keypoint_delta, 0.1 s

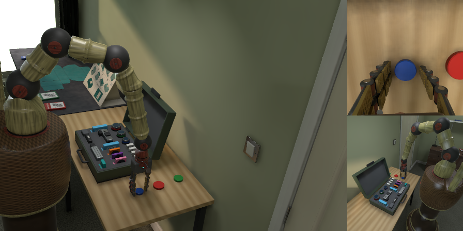R -47 1186 1376, 0 100 -1, 88 1 48, 56. Base. Camera 1209, 5 48 87, 99 -10 0

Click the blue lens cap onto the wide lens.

R499500500519500511483500491 B500500500
